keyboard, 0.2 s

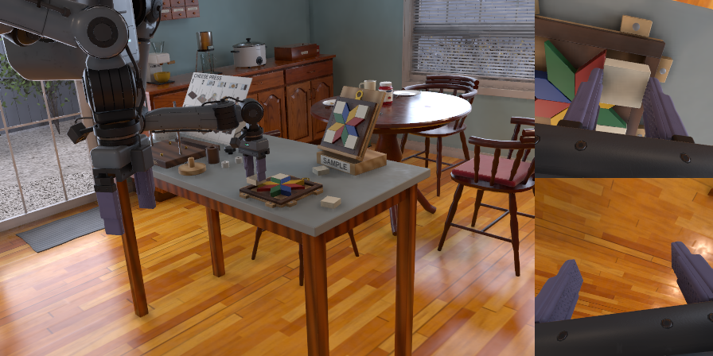R -244 327 783, 0 100 0, 28 0 96, 94. L -73 546 1562, 0 100 0, -69 0 72, 43. Base. Camera 607, -2 34 94, 100 7 0

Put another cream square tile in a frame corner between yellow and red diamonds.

L> s2 x10
